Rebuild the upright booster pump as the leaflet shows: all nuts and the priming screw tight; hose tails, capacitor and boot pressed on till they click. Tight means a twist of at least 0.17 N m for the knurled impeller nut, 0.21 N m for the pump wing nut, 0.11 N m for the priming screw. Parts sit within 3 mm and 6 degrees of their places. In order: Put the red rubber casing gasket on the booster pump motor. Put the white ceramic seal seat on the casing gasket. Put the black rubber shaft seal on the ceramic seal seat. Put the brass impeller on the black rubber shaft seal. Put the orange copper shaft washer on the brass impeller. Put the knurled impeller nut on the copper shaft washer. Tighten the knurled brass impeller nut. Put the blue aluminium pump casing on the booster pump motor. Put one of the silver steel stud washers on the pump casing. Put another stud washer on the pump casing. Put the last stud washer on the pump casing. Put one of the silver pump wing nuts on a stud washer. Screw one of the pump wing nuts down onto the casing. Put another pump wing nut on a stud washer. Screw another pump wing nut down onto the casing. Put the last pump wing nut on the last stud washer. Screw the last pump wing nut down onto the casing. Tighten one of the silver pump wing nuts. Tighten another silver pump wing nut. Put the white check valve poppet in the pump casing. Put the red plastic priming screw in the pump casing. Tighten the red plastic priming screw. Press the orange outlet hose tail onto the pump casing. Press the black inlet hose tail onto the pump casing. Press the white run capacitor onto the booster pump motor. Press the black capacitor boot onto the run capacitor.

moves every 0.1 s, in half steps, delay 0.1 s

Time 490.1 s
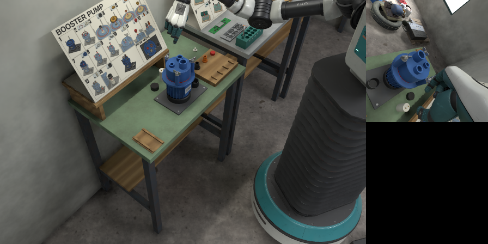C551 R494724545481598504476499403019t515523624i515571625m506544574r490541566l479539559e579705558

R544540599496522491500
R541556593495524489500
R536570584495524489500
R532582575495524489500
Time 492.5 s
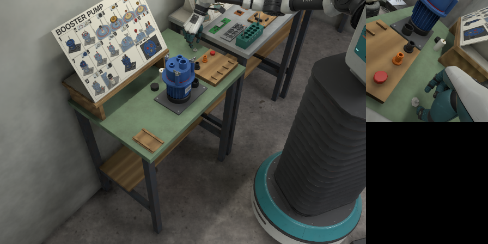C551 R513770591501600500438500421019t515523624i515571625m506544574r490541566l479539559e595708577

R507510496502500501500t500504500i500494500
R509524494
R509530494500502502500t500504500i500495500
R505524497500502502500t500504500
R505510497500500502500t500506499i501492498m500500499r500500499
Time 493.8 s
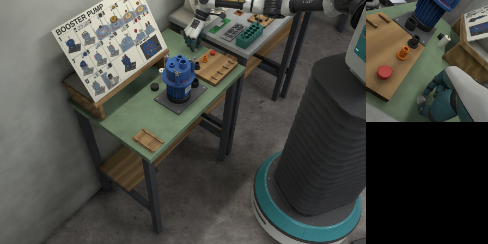C551 R513776591500600500438500422009t515530624i515564626m506544575r490540566l479539559e596710576

Ri501494500
Rt500504500i501494500
Ri500494500
Rt499504500i500494499
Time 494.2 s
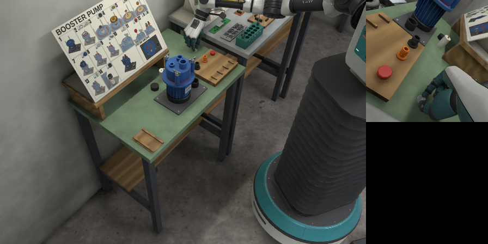C551 R513776591500600500438500422000t515535624i516557626m506544575r490540566l479539559e596710576

Rt500502500i500496499m500500499
Rt500502499m500500498r500500499l500500499
Ri500498499r500500498
Rm500500498l500500498
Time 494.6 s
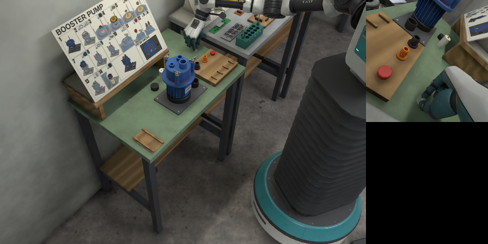C551 R513776591500600500438500422000t515535625i516554626m506544573r490540565l479539559e596710576

hold
hold
R503478495
R504458489
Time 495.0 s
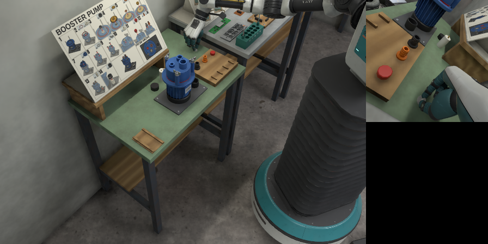C551 R513776591500600500438500422000t515536624i516554626m506544572r490540564l479539557e596710576

R500432475500498498500
R498416455500496498500
R492402440499496496500
R492396432499496496500
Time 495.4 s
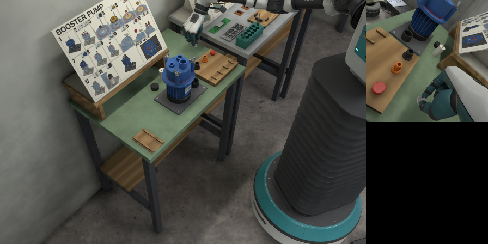C551 R512763585501600500439501421000t515536624i516554626m506544572r490540564l479539557e600708581

R489394429497494497500
R489392429497494497500
R489394429
R491394426500498498500
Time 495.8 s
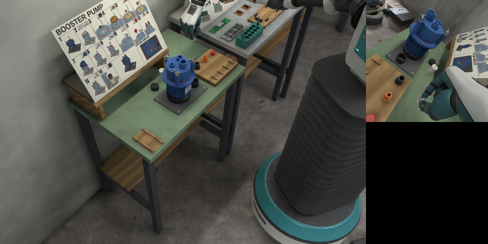C551 R510744572503600499442501419000t515536624i516554626m506544572r490540564l479539557e599704583

R490400422500498498500
R487406413
R485420403500500500500
R483436393500502502500
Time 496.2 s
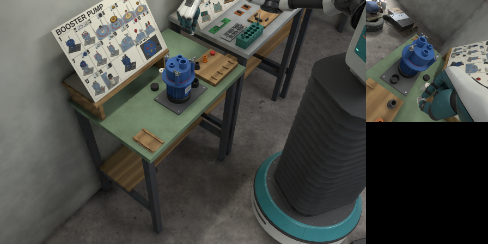C551 R507726557504600499443502418000t515536624i516554626m506544572r490540564l479539557e593704577

R481456383500504502500
R482472379500504502500
R481486375501504504500
R481492377501506504500
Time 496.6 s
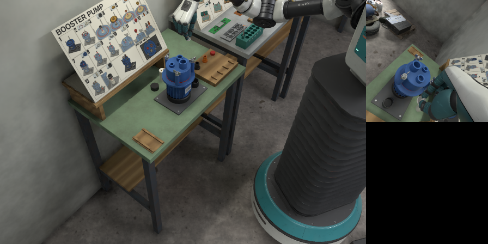C551 R503718535503600500441501419000t515536624i516554626m506544572r490540564l479539557e583709562

R483496383501506504500
R486500398501504504500
R491510428501502504500
R496518458
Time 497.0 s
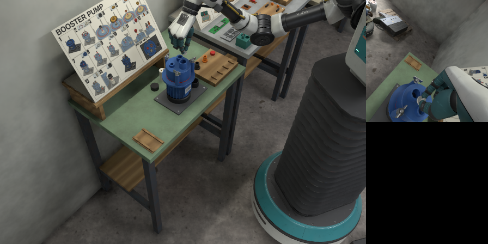C551 R499718514501600500438500421000t515536624i516554626m506544572r490540564l479539557e577715541

R500516484
hold
hold
hold
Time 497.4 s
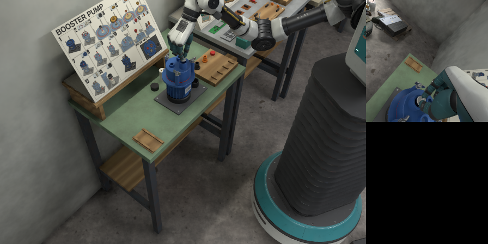C551 R499721511500600500438500422000t515536624i516554626m506544572r490540564l479539557e577717536

hold
R501500498
R502504500
R502508500
R502508500
R502508500
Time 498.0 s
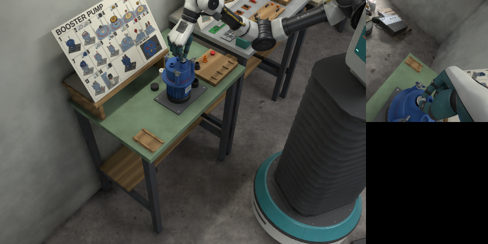C551 R499723511500600500438500422000t515536624i516554626m506544572r490540564l479539557e578717536

R502508500
R504504499
hold
hold
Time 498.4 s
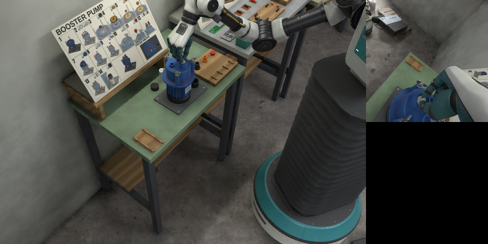C551 R498725511500600500438500422000t515535624i516554626m506544572r490540564l479539557e578718536

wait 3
R502498500
hold
hold
Rt500501500i500499500
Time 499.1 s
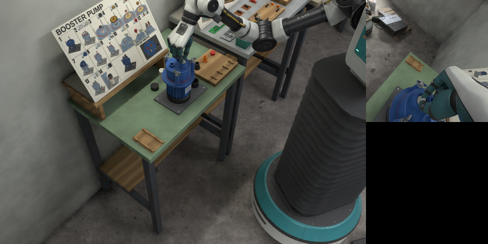C551 R498725511500600500438500422000t515536624i516554626m506544572r490540564l479539557e578718536

Rt499500500i500499500
R501498498t500498500i500502500
Rt500495500i500505500
Rt500495500i499506500
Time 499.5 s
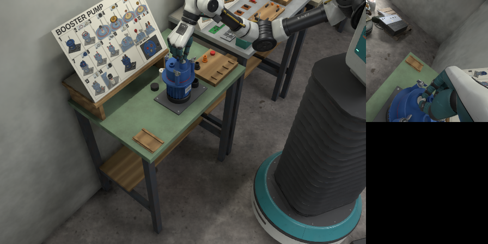C551 R498725511500600500438500422000t515535624i516554626m506544572r490540564l479539557e578718536

hold
Rt500497500i499506500
Rt500501500i499506501
R505488503i499507501
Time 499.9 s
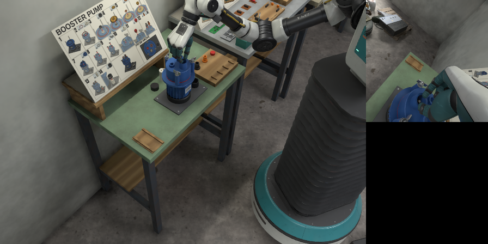C551 R498725511500600500438500422005t515530624i516556625m506544572r490540564l479539557e578718536

R511476514502496500500
R521470538502490500500i499504500m500500501l500500501
R536476565503480497500i500501500r500500501
R550488589505472495500i500499500m500500502r500500502l500500502
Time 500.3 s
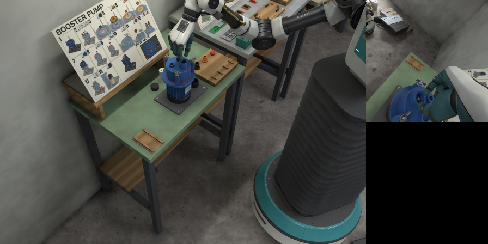C551 R500722513500600501440501420007t515532624i515563625m506544572r490540564l478539557e578717539

R557494602505466495500
R558498607505462495500
R558500607503460495500
R558508605501458496500
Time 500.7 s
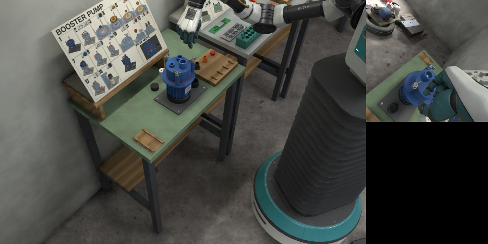C551 R509721532502600505458505410006t515532624i515562625m506544574r490540566l478539559e584712560

R558520605499458496500
R557536602499460496500
R554550596497462497500
R550564589496464499500
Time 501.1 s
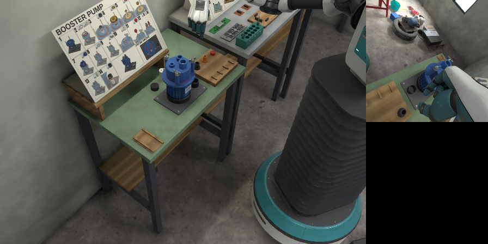C551 R519724550503600506481506402006t515532624i515562625m506544574r490540566l478539559e593703578

R544576580494466501500
R542582574495468503500
R539580569495472503500
R534572556494478501500
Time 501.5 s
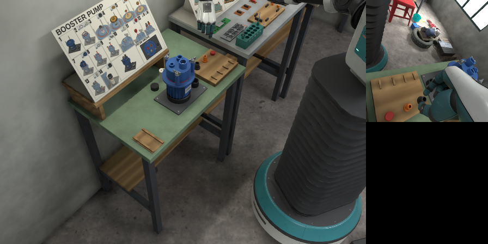C551 R528740568502600503507503400006t515532624i515562625m506544574r490540566l478539559e601700586

R523560538496484501500
R515542519498490500500
R508518506500494502500
hold
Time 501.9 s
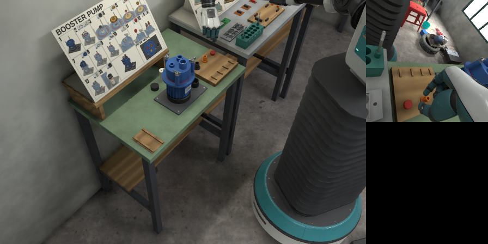C551 R533752577501600500518500402006t515532624i515562625m506544574r490540566l478539559e602702586

hold
hold
hold
Rt500496501i500507501m500500504
Rt500482502i499520502m499503521
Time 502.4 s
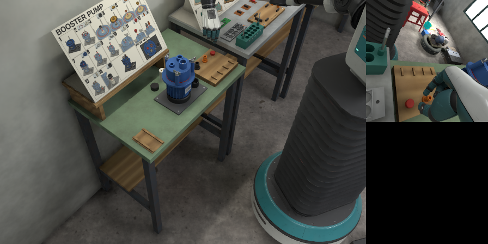C551 R533753577500600500519500402006t515532624i515562625m506544574r490540566l478539559e603702586

Rt500468501i505533501m497524542
Rt500464498i508534498m499548543
Rt500473497i507523497m500557527
Ri504511497m502536508
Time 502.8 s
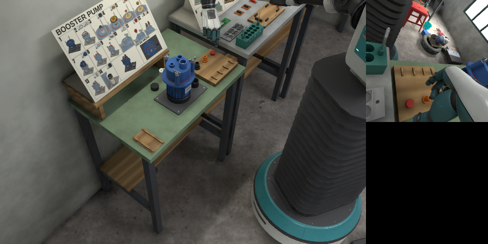C551 R533753577500600500519500402064t515502626i519595627m504566617r490540566l478539559e602702586

Rm502518501
Rm501506500
hold
Rt500515501i501490500m500489499
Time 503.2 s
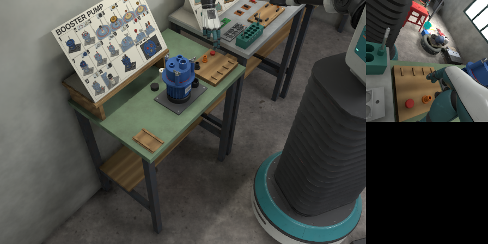C551 R533753577500600500519500402096t515488623i523603625m506606626r490540566l478539559e602702586

Rt500516501i501489500
Rt500514501i500489500m500489500
Rt500512500i500490500m500487501
Rt500514500i500488500m500488500
